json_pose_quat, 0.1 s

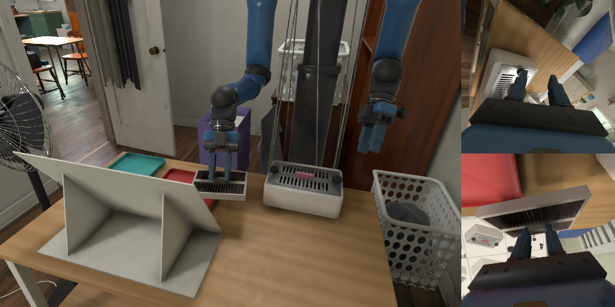R 536 -216 122, 61 12 -78, -19 98 0, 31. L 361 168 180, 58 -10 -81, 78 38 50, 43. Base. Camera 1150 4 562, -83 -25 -49, -29 96 0
{"right": {"position": [0.536, -0.216, 0.122], "rotation": [0.327, -0.090, 0.940, 0.034], "gripper": 0.031}, "left": {"position": [0.361, 0.168, 0.180], "rotation": [0.280, 0.542, 0.782, 0.129], "gripper": 0.043}, "base": [0.000, 0.000, 0.000]}

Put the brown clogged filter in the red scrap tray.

{"right": {"position": [0.515, -0.265, 0.107], "rotation": [0.332, -0.054, 0.941, 0.019], "gripper": 0.000}}
